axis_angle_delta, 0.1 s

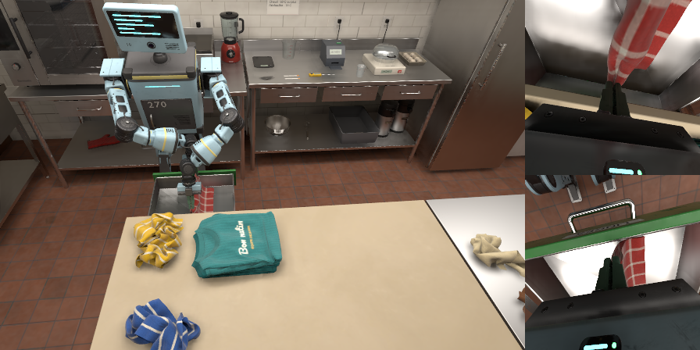R 308 122 812, 1 1 -100, -1 100 1, 3. L 555 112 812, 34 0 -94, 1 100 0, 3. Base. Camera 1674 307 2004, -74 10 -67, 11 99 3

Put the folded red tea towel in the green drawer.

right position: 0.0 0.0 0.0; gripper: 0.3
left position: 0.0 0.0 0.0; rotation: -0.37 -0.50 -0.78 0.1; gripper: 0.0
base: 0.0 -1.3 0.0
